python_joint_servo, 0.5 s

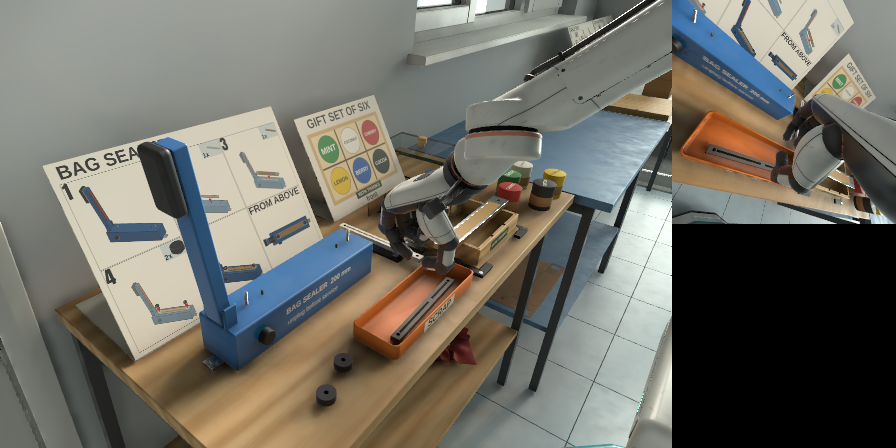R joints -23 3 128 -61 40 58, 537 103 781, -8 -18 -98, 98 -19 -5, 11, tips 24 44 155, 25 90 157, 9 61 105, -14 57 93, -31 56 84. Torso joints 346. Camera 230 710 1222, 55 -68 -49, -77 -63 2
arm.servo_j([-0.397, 0.055, 2.231, -1.060, 0.701, 1.015])
arm.gripper.move(0.011)
arm.move_thumb(0.024, 0.044, 0.155)
arm.move_index(0.025, 0.090, 0.157)
arm.move_middle(0.009, 0.061, 0.105)
arm.move_ring(-0.014, 0.057, 0.093)
arm.move_little(-0.031, 0.056, 0.084)
torso.move(0.346)

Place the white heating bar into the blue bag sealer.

arm.servo_j([-0.369, 0.212, 2.045, -1.124, 0.928, 1.253])
arm.gripper.move(0.010)
arm.move_thumb(0.024, 0.043, 0.155)
arm.move_index(0.024, 0.090, 0.157)
arm.move_ring(-0.014, 0.057, 0.094)
arm.move_little(-0.030, 0.056, 0.085)
